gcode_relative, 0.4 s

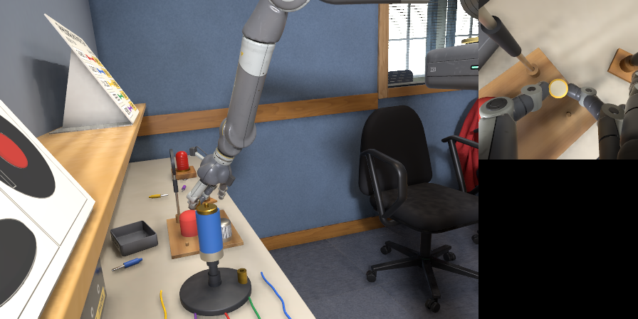R 704 -368 65, 52 -29 -81, -49 -87 0, 20, tips 0 -23 175, 30 110 169, 0 20 177, -30 108 170. Base. Camera 587 651 430, -2 -97 -23, -100 4 -8

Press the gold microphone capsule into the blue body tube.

G91 G1 X-21.8 Y66.3 Z48.7 A1.2 B1.1 C5.7 S5.4
M100 (index) 0.0 -3.0 1.6
M100 (ring) 0.0 -2.6 1.0
